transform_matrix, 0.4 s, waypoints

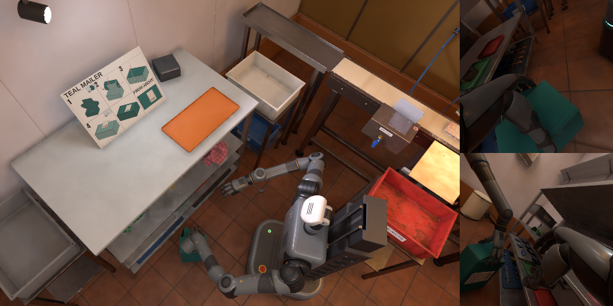R 454 -200 469, 46 34 -82, 65 49 58, 60, tips 17 8 124, 27 85 125, 6 85 124, -16 86 121. L 568 66 243, -10 15 -98, -11 98 16, 96, tips 17 23 117, 30 -112 118, 6 -118 117, -20 -123 111. Base. Camera 428 496 2156, 5 -50 -87, -97 -24 9
right matrix: -0.600 0.651 0.465 0.454 0.800 0.491 0.344 -0.200 -0.004 0.578 -0.816 0.469; gripper: 0.060; thumb: 0.017 0.008 0.124; index: 0.027 0.085 0.125; middle: 0.006 0.085 0.124; ring: -0.016 0.086 0.121
left matrix: -0.990 -0.105 -0.098 0.568 -0.119 0.982 0.145 0.066 0.081 0.155 -0.985 0.243; gripper: 0.096; thumb: 0.017 0.023 0.117; index: 0.030 -0.112 0.118; middle: 0.006 -0.118 0.117; ring: -0.020 -0.123 0.111
base: 0.000 0.000 0.000

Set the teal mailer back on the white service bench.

right matrix: -0.600 0.652 0.464 0.454 0.800 0.491 0.344 -0.200 -0.004 0.578 -0.816 0.468; index: 0.027 0.084 0.125
left matrix: -0.987 -0.131 -0.092 0.564 -0.139 0.987 0.081 0.079 0.080 0.093 -0.992 0.241; gripper: 0.094; thumb: 0.017 -0.008 0.126; index: 0.030 -0.098 0.122; middle: 0.006 -0.107 0.120; ring: -0.019 -0.114 0.116
base: 0.000 0.000 0.001
